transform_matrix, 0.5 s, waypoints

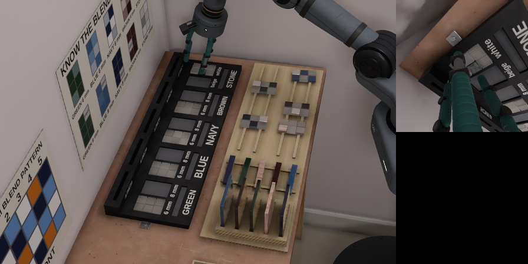R 607 -453 47, 26 -7 -96, -93 25 -27, 62. Base. Camera 562 1156 1309, 3 -71 -70, -100 2 -6
matrix: -0.258 -0.932 0.256 0.607 -0.966 0.249 -0.070 -0.453 0.001 -0.265 -0.964 0.047; gripper: 0.062
base: 0.000 0.000 0.000

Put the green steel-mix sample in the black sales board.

matrix: -0.258 -0.932 0.256 0.541 -0.966 0.249 -0.070 -0.415 0.001 -0.265 -0.964 0.076; gripper: 0.070
